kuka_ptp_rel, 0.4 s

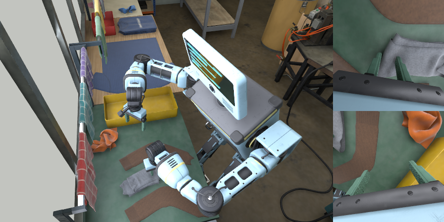R joints 118 65 -77 125 -88 95 -144, 431 -288 145, 9 4 -100, 40 -91 0, 98. L joints 108 6 -89 92 -102 90 -18, 452 -49 20, 1 0 -100, 97 -24 1, 35. Torso joints 367. Base. Camera 714 411 1086, -38 -55 -75, -83 55 2

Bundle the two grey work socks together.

R: PTP_REL {A1 -0.02, A2 0.00, A3 -0.01, A4 -0.06, A5 -0.01, A6 -0.02, A7 -0.05}
L: PTP_REL {A1 0.12, A2 -0.68, A3 -0.02, A4 -2.14, A5 0.04, A6 -0.15, A7 -1.40}
L: GRIP(15.2)
